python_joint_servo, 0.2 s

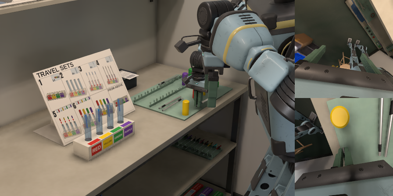R joints 93 81 -124 127 61 -58 -1, 258 -384 35, 0 0 -100, 83 -56 -1, 7. L joints 117 76 -76 134 -66 108 -117, 280 324 381, 0 0 -100, 0 -100 0, 110. Torso joints 503. Base. Camera 385 1348 807, 5 -92 -40, -100 -6 1
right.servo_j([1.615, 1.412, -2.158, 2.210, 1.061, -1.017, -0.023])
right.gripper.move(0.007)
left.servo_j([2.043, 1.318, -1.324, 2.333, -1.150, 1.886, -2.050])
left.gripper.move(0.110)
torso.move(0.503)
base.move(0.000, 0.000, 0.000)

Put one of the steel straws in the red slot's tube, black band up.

right.servo_j([1.669, 1.376, -2.083, 2.240, 1.140, -1.109, 0.091])
right.gripper.move(0.006)
left.servo_j([2.041, 1.318, -1.326, 2.330, -1.153, 1.885, -2.053])
